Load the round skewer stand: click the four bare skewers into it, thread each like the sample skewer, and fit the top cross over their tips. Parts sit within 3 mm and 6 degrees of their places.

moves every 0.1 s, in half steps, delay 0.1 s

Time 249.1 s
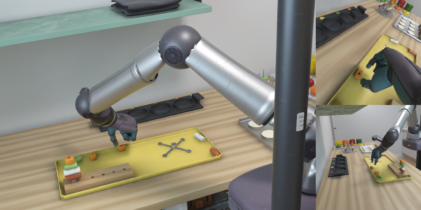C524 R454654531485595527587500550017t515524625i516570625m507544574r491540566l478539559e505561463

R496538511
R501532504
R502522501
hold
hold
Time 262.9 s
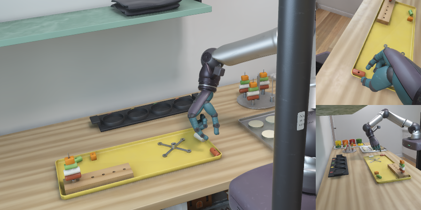C524 R526651521536588467408526471011t515528624i515565625m506543574r490541566l478539560e603568506

hold
hold
hold
hold
R508508484500498500500
R514516471
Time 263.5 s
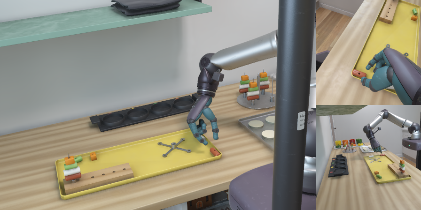C524 R525653520536588468408526470011t515528624i515565625m506543574r490541566l478539560e602569507

R517526470
R512532477499498502500
R508534488
R504532495
R501522496500500500500
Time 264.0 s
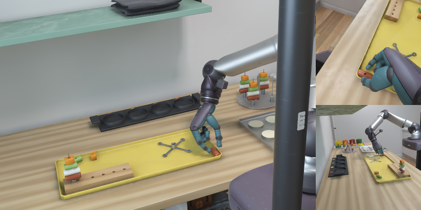C524 R527659516536588468409526468011t515528624i515565625m506543574r490541566l478539560e604570507

hold
hold
Rt500505500i500497500
hold
hold
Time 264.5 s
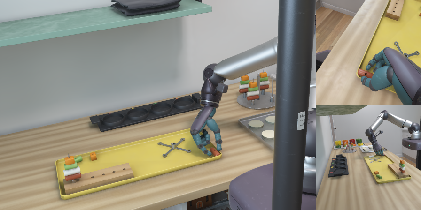C524 R527661515536588468409526468008t515531624i515564625m506543574r490541566l478539560e604572508

Rt500503500i500497500
hold
Ri500499500l501500499
Rt500503499i500498499m500500497r500500498l501500498
Rt500505499i500497499r500500497l501500497
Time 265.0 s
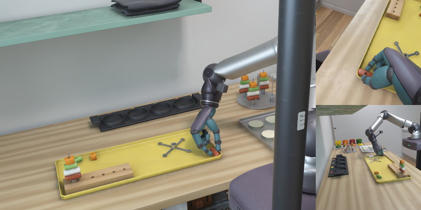C524 R527661515536588468409526468005t515533625i516562625m506543574r490541565l479539559e604572508

Rm500500497r500500497
Rm500500497r500500497l500500498
Rm500500497r500501498l500501498
hold
hold
R501476498
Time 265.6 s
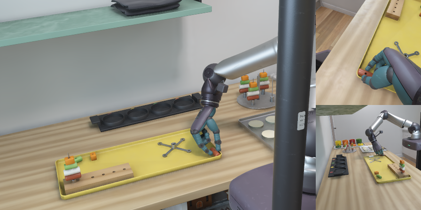C524 R527661515536588468409526468004t515533625i516561625m507544569r490541561l479540555e604572508

R502452501
R508424509500508500500m500500499e517468474
R517414518500518500500i500497500
R529420533500532500500t500504499
R536434544500542500500
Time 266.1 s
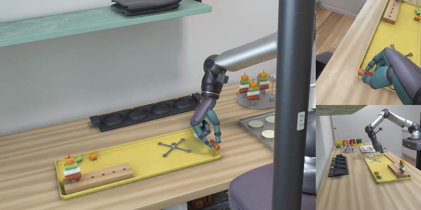C524 R528652517535588467408526471003t515534624i515561625m507544568r490541561l479540555e605567504

R541450552500548500500t500505499i501495499
R546462556500550500500
R550470557500552500500
R551472560500552500500t500504499i500496499
R551474562500554500500t501503499i500497499m500500501
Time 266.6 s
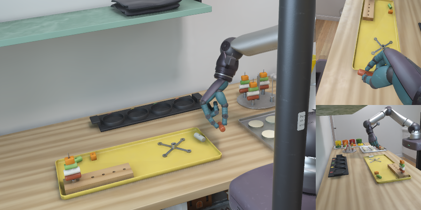C524 R535642526523588458403526500002t515535624i516561626m507544568r490541561l479540555e613561496

R553476562500552500500t501502499i500498499m500500502r500500501l500499501
R556476566500552500500
R558478566500552500500i500497499m500500502r500499502e524492472
R559476569500552500500t500504499i501495499m500500501r500500501e523494476
R562476572500552500500t500505499m500500499r500500499
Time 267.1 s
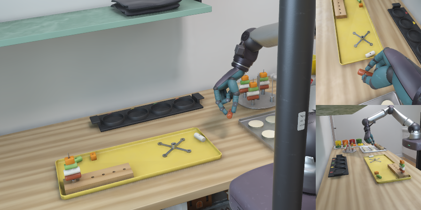C524 R545637538507587452409526533003t515534624i515561625m507543570r490541562l478539556e618558490

R563476574500552500500l501501499
R566476578500552500500
R568474580500552500500
R572474586501554498500m500500499
R575472589501554498500
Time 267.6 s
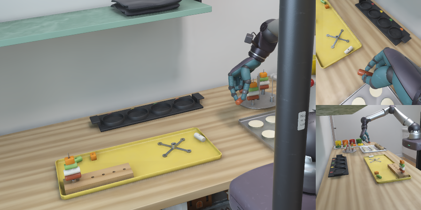C524 R557633553490587452426526562002t515535624i516561626m507544569r490541561l479540555e621557486

R580472595501552498500
R584470601502552501500
R588468606502550501500t501504499i500496499
R591468609500548500500e493530533
R593468612500544500500m500500501e489540545
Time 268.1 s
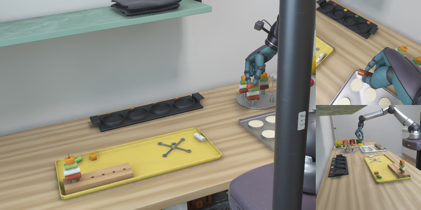C524 R571628572475587459452526584002t515535624i516560626m507544568r490541561l479540555e620557487

R592472614500540500500t500503499i500497499e483552556
R593478612501534498500l500500501e475564567
R589490611501528498500r500500501
R581508602501520498500i501496499
R561530576501514498500t501504499
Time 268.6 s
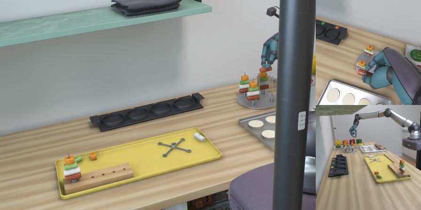C524 R589623595465587466476526593002t515535624i515561625m507544569r490541562l479540556e617568498

R539544547t501505499i501495499r500500499l500500499
R518538521m500500499
R508522507
Rt500504499i500496499
Rt500503499i500497499
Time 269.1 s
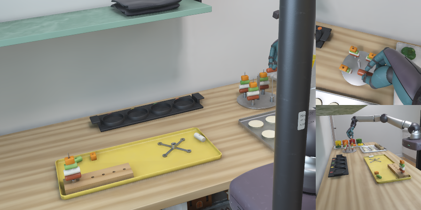C524 R597629605463587468481527595002t516535624i516560626m507544569r490541561l478540555e611580508

Rt500502499i500498499m499500501r500500501l501500501
Rm499500502
hold
R499502496495504502500t500504499i500496499m500500501
R501504496490506503500t500505499
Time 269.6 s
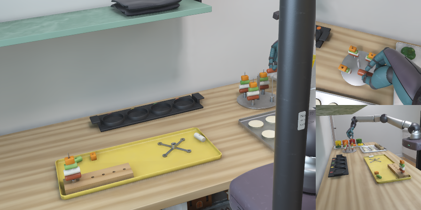C524 R598630605463588468481526595003t516534624i516561625m506544570r490541562l479540556e611581508

R501512496489506502500i501495499m500500499r500500499l500500499
R499518496
R499526496m500500498
R499538496
R499558497
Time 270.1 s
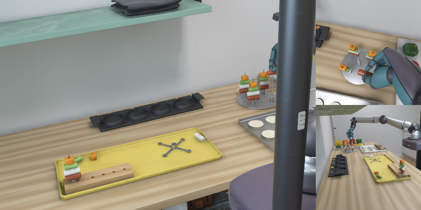C524 R598632605461585465484531594002t515535624i516560626m506544569r490541561l479540555e610583510

R499580497t501504499i500496499
R499594497500500500500i500497499m500500501
R499596497t501503499
R499580497l500500501
R499558497t500502500i500498500r500500501
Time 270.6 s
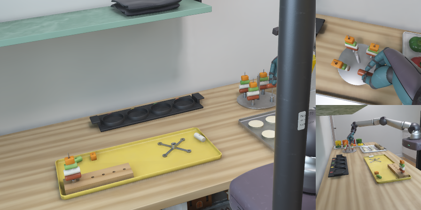C524 R598647605461585464484532593002t516535624i516560626m506544569r490541561l479540555e612588510

R499534497t500501500i500499500r500500501l501500500
Rt500499500i500501500r500500499l500500499
R499506497t500497500i500503500r500500499
Rt500495500i500505500
Rt499493500i499505500m500500502r500500502l500500502
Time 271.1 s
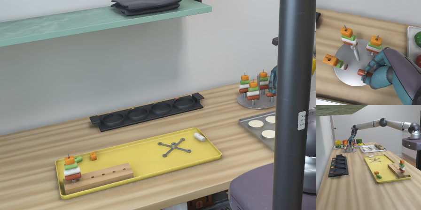C524 R598654605461585465484531594004t516533625i516561626m506544569r491541561l479540555e613591510

Rt499495500
Rt500498500m500499503r500499503
Rm500500502r500500502l500500502
Rm500500502r500500502
Rm500501502r499500502
Rl501499501
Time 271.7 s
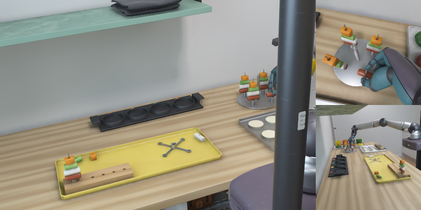C524 R598655605461585465484532594013t515527625i515567626m506543573r490540565l478540559e613591510

Rm500500501r500500501
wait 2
R499470497
R499440497
R499398497
R498372495
R489362490503504499500
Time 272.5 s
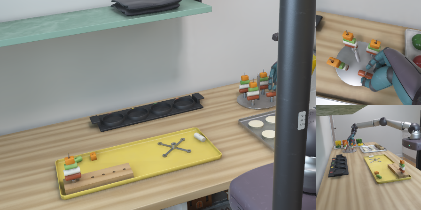C524 R598648605461585465484531594013t515527625i515567626m506543574r490540566l479539559e613588510

R477368481505510498500e509414463
R458398469510516497500e526390435
R442432459514522496500
R428460450516528495500
R413478441520534492500
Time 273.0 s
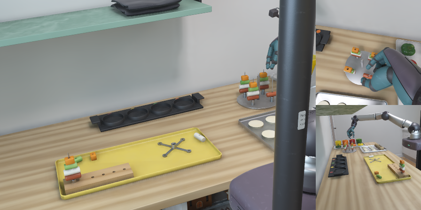C524 R593626602460587471491528596013t515527625i515567626m506543574r490540566l479539559e614571502

R401490430520540490500
R391498425521544488500
R386504421520546486500
R383508422518548485500
R385508423518548485500e335404433
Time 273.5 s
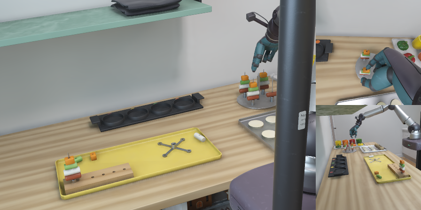C524 R574624591462592493518515597013t515527625i515567626m506543574r490540566l479539559e606545484

R392506427518546485500e333426439
R401506432515544486500
R404506433515542488500
R404510433513542487500
R401512430513544486500
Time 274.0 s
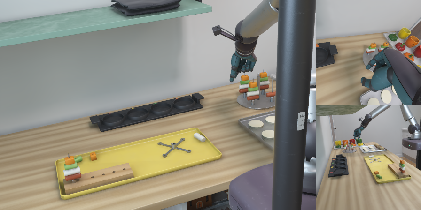C524 R554626579473596512547502588013t515527625i515567626m506543574r490540566l479539559e575531473

R397518425515546486500
R393524417518548485500
R393534406522548484500e402516483
R399542394524546485500
R414552382530540487500
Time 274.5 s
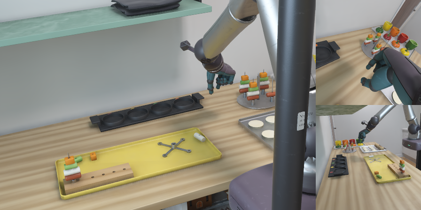C524 R534631565488596527570489570013t515527625i515567626m506543574r490540566l479539559e553530467

R431562373532532488500
R453576372533524490500
R472584383530516491500
R490584412523508495500e387552459
R498574444514504496500e375558428
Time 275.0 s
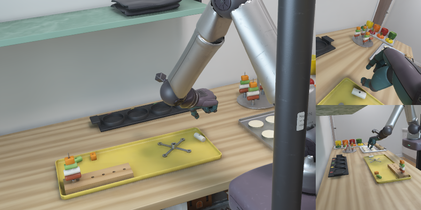C524 R521643542504589546582470550013t515527625i515567626m506543574r490540566l479539559e534536464

R501548471509502499500e399548425
R500522487e438530447
hold
hold
hold
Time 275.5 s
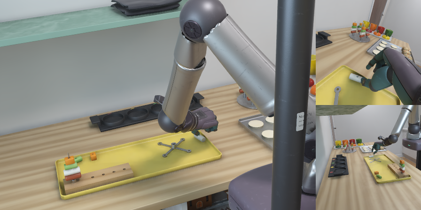C524 R521653536506585552582466546013t515527625i515567626m506543574r490540566l479539559e517544454

hold
R495506515498498499500
R488516528498496499500
R487528532
R492536523e466536512
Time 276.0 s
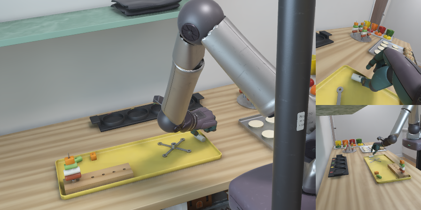C524 R520654537506585552582466547013t515527625i515567626m506543574r490540566l479539559e516545455

R496538511e461540497
R501534504e459538484
R500524500e468528483
hold
hold
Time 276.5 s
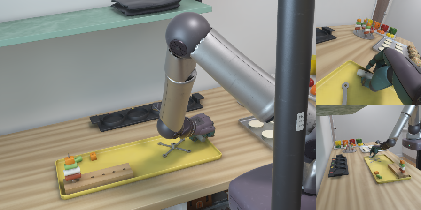C524 R518661540506585552581466548012t515527625i515567626m506543574r490540566l479539559e510552455

Rt500505500i501493500
hold
Rt499505500
Rt500502499i501495498
Rt500504499i501493498m500500498r500500498l500500498
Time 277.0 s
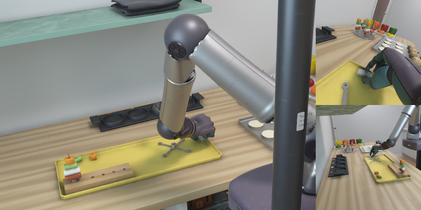C524 R519661540506585552581466548005t515533625i516562626m506543574r490540566l479539559e509553454

Ri501493498m500500497r500500497
Rt500504499i500495499m500500497r500500497l500500497
Rt500504499m500500497r500500497
Rm500500497r500501498l500501498
hold
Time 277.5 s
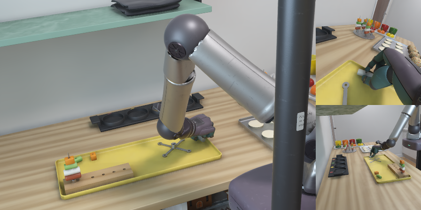C524 R518661540506585552581466548003t515533624i516559625m507544570r490540562l479539556e509553454

hold
hold
hold
R504500499
hold
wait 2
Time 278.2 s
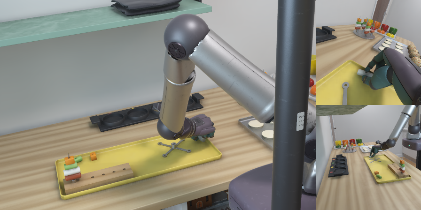C524 R519661540506585552581466548003t515533624i516559625m507544569r490541562l479540555e509553454

Rt500503499i500498499r500500499
Rt500501500i500499500
Rt500499500i500501500r500500501
Rt500496500i500503500r500500501
Rt500495500i499505500
Rt500494500i499507500m500500502r500500502l500500502
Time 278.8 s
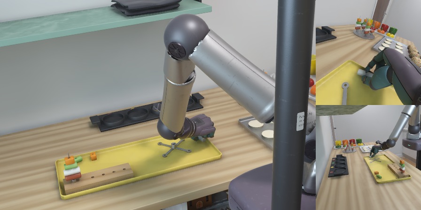C524 R519661540506585552581466548005t515532624i516560625m507544569r491541562l479540555e509553454

Rt499493500
Rt499493501i499507501m500500502r500500502
R502496501i500502500m500500502r499500502l500500502
R503482499t499494501m500500502
R503466499i500499500m499500502r500500502
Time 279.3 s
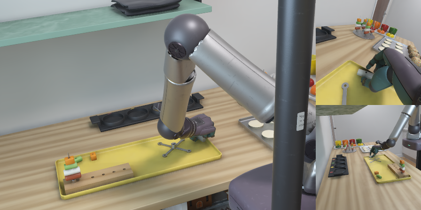C524 R519661540506585552581466548012t516528624i515568625m507544571r490541564l478540558e509553454

R506458496t499498500m499500502
R508460490t500503500l501499501
R513470479502500501500t500504500i500499500m500500501
R518478472502498501500
R515486474
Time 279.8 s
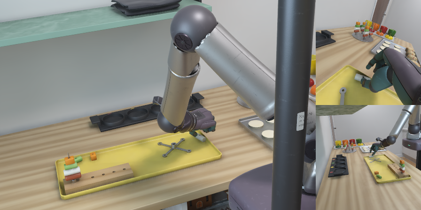C524 R520655539506585552581466548014t515526624i515567626m506543574r490541566l479539559e513548452

R512492483
hold
hold
hold
R494506513500498500500
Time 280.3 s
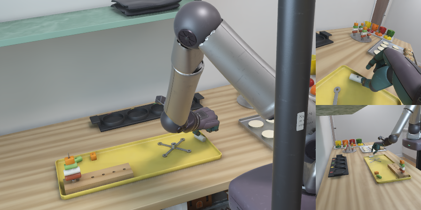C524 R521653536505585552581466548013t515527624i515567626m506543574r490541566l479539560e514546450

R487516525500496500500
R484526528
R489534520
R495534509e470534507
R501532503e467534493
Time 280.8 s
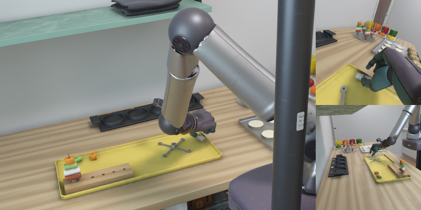C524 R519657540504585552580466549013t515527624i515567626m506543574r490541566l479539560e511549452

R502522501e474528489
hold
hold
Rt500504500i500495500
hold
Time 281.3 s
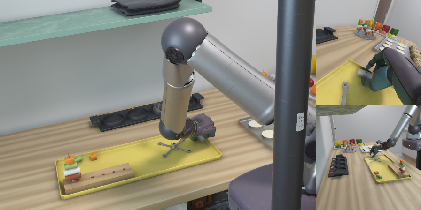C524 R519661540504585552580466550012t515528624i515567626m506543574r490541566l479539560e507554451

Rt500504500i500494500
Rt500502500i500498500
Rt500504499i501494498m500500499r500500499l500500499
Rt500504499i501494498m500500497r500500497l500500498
Rl500500497
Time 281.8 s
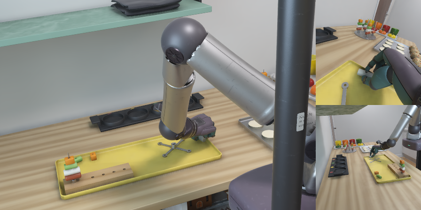C524 R519661540504585552580466549004t515533624i516560625m506543574r490541566l479539559e507554451

Rm500500497r500500497
Rt500504499m500500497r500500497l500501498
hold
Rm500500498r500501498
hold
hold
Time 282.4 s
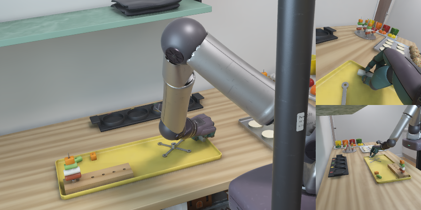C524 R519661540504585552580466550003t515533624i516559625m506544569r490541561l479540555e507554451

R502474501
R502444505498498499500
R506406519495494496500
R508382539490488492500
R512368559485482488500
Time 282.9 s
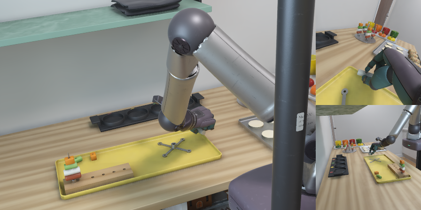C524 R519652542504586551579466551003t515533624i516559625m506544568r490541560l479540555e511549450

R515364573482478485500
R525364582482474483500
R531368589482470483500
R541372590484466484500
R551376591488462485500
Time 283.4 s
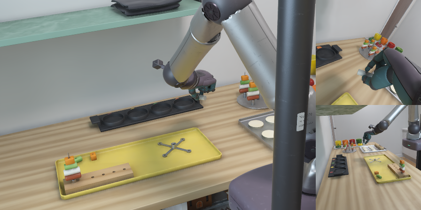C524 R522627556505591541566466567003t515533624i516559625m506544568r490541560l479540555e530535452

R564382592492458487500
R575388591494454487500
R586400589497450490500t502504499i500498500l500500499
R594412585498448495500
R593430574501452498500
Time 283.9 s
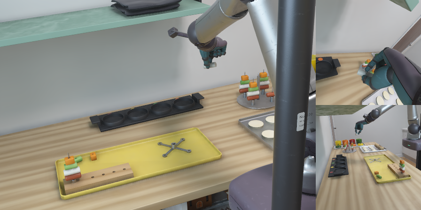C524 R535606574502593536541467585003t516534624i516560625m506544568r490541560l478540555e546528455

R586448563502458501500
R579460554504464501500t500503499i501496499
R573472546503468503500e576496530
R569480540504472506500e582500532
R566486535504474506500e588504532
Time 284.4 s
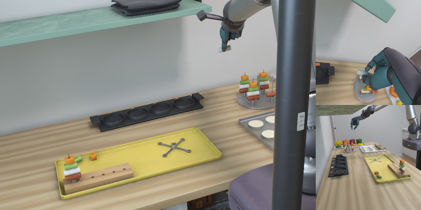C524 R548598585493593535519467592002t516534624i516559626m506544568r490541560l478540555e562526459

R563490532502476505500e599508532
R563494532502476505500e611514534
R569502532502474507500e625524536
R576506532501474509500e639536539
R582510532502472511500e648548538
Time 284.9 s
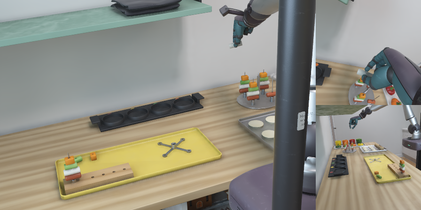C524 R561598592483593533503467594002t516534624i516559626m506544568r490541560l478540555e580528466

R592520534501470515500e665570542
R608538537500468517500e682600548
R622558538501468522500e689626548
R629578536500472523500e675644545
R623594529500478523500
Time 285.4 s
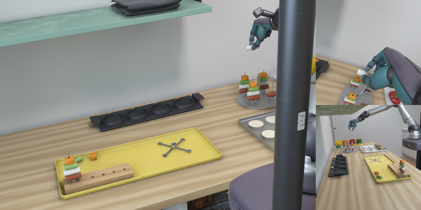C524 R579605599467590528488467594002t516534624i516559626m506544568r490541560l478540555e611541474

R611610523499482521500
R586612515498488518500
R559602507
R531578502
R513546500
